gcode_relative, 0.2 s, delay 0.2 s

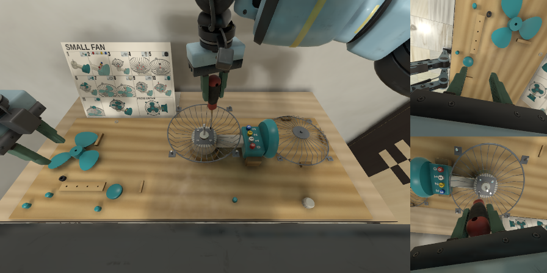R 519 -21 263, -1 0 -100, -34 94 0, 32. L 370 352 227, -1 0 -100, 100 -1 -1, 46. Base. Head 0 55. Camera 202 0 514, 58 0 -82, 0 -100 0

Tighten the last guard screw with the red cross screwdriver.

T1 G91 G1 X0.8 Y-0.6 Z-0.4 A-0.1 B-0.4 C25.0 S0.0
